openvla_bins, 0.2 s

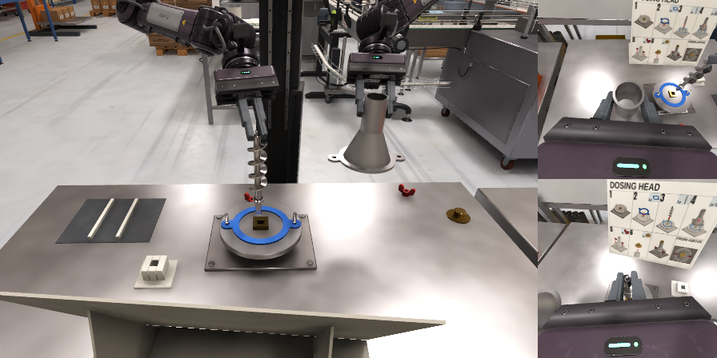R -22 -82 604, 22 93 -29, -96 15 -24, 12. L 210 -137 685, -11 95 -30, -99 -7 12, 45. Base. Camera 1296, 0 -84 -54

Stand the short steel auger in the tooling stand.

131 138 136 128 128 128 0 128 127 129 128 126 127 82 128 128 128
